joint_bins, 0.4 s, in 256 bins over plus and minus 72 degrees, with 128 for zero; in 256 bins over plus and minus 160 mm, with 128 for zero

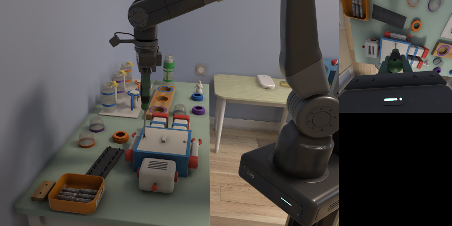R joints 39 28 86 0 66 164, 385 -344 249, 0 0 -100, -39 -92 0, 31. Torso joints 430. Base. Camera 776 386 585, -49 -75 -45, -85 53 4

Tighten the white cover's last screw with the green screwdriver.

128 126 127 128 131 120 49 128 128 128 128
